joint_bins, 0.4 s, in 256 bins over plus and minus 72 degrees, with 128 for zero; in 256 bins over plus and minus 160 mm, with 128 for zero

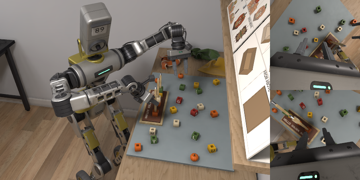R joints 107 26 -93 103 112 -52 -9, 411 73 201, 6 64 -77, 99 -10 -1, 47. L joints 134 68 -101 111 109 -91 20, 409 275 277, 34 -16 -93, -43 -90 0, 47. Torso joints 335. Base. Camera 1155 -653 1027, -62 51 -59, 66 75 -4

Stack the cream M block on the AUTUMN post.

108 128 131 111 141 115 75 109 128 128 128 128 128 128 128 109 128 128 128 128
